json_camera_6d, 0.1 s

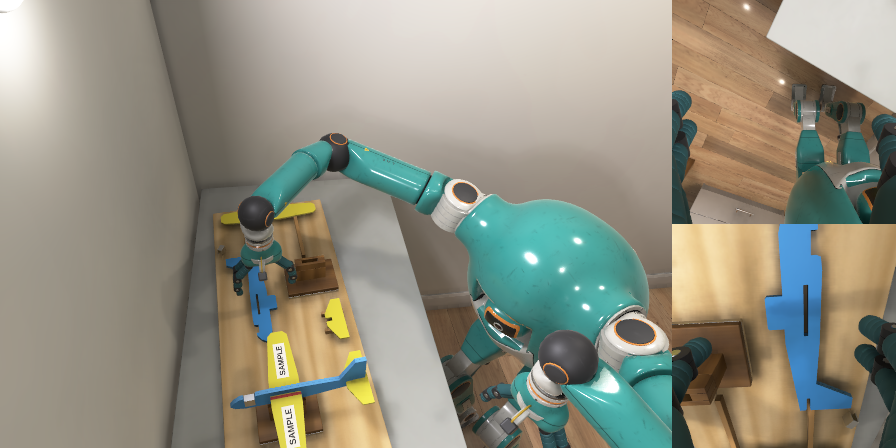R -168 139 1167, -2 69 73, -98 13 -16, 108, tips 0 -63 146, 12 61 147, -12 61 147. L 303 343 814, -1 71 70, -54 -59 59, 126, tips 0 75 145, 12 -74 147, -12 -74 147. Base. Camera 1022, 1 -72 -70
{"right": {"position": [-0.168, 0.139, 1.167], "rotation": [0.205, 0.716, -0.667, -0.979, 0.134, -0.157], "gripper": 0.108, "thumb": [0.000, -0.063, 0.146], "index": [0.012, 0.061, 0.147], "middle": [-0.012, 0.061, 0.147]}, "left": {"position": [0.303, 0.343, 0.814], "rotation": [-0.841, 0.373, -0.392, -0.542, -0.595, 0.594], "gripper": 0.126, "thumb": [0.000, 0.075, 0.145], "index": [0.012, -0.074, 0.147], "middle": [-0.012, -0.074, 0.147]}, "base": [0.000, 0.000, 0.000]}

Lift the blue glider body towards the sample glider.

{"right": {"position": [-0.175, 0.160, 1.185], "rotation": [0.204, 0.715, -0.668, -0.979, 0.133, -0.157], "gripper": 0.093, "thumb": [0.000, -0.057, 0.146], "index": [0.012, 0.050, 0.147], "middle": [-0.012, 0.050, 0.147]}, "left": {"position": [0.303, 0.343, 0.814], "rotation": [-0.841, 0.373, -0.392, -0.541, -0.595, 0.594], "gripper": 0.126, "thumb": [0.000, 0.075, 0.145], "index": [0.012, -0.074, 0.147], "middle": [-0.012, -0.074, 0.147]}, "base": [0.000, 0.000, 0.000]}
